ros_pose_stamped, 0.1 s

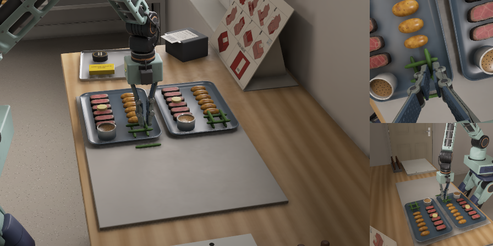R 426 315 56, 0 0 -100, 99 15 0, 9. Base. Camera 410 -1186 894, 7 87 -50, 100 -8 0
pose: {position: {x: 0.4258, y: 0.3149, z: 0.0556}, orientation: {x: -0.652, y: -0.758, z: -0.001, w: 0.001}}
gripper: {position: 0.0086}
base: {forward: 0.0000, left: 0.0000, turn_left: 0.000}

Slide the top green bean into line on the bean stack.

pose: {position: {x: 0.4258, y: 0.3149, z: 0.0571}, orientation: {x: -0.652, y: -0.758, z: -0.001, w: 0.001}}
gripper: {position: 0.0085}
base: {forward: -0.0002, left: 0.0000, turn_left: 0.000}
